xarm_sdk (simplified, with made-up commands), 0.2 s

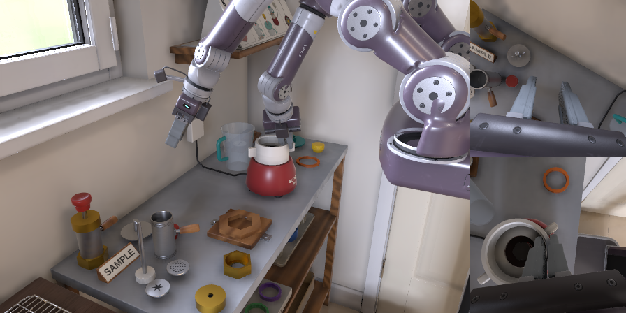R 412 -67 144, 2 -51 -86, -95 -28 15, 10. L 608 188 220, 43 14 -89, 31 -95 0, 36. Base. Camera 63 918 575, 42 -81 -41, -89 -46 -2
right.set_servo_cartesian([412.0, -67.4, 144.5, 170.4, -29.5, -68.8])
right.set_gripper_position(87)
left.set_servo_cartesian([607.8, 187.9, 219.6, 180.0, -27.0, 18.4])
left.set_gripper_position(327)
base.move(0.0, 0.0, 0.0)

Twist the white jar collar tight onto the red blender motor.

right.set_servo_cartesian([414.6, -62.1, 144.7, 170.9, -29.7, -75.6])
right.set_gripper_position(2)
left.set_servo_cartesian([608.1, 188.3, 218.9, 180.0, -26.9, 18.4])
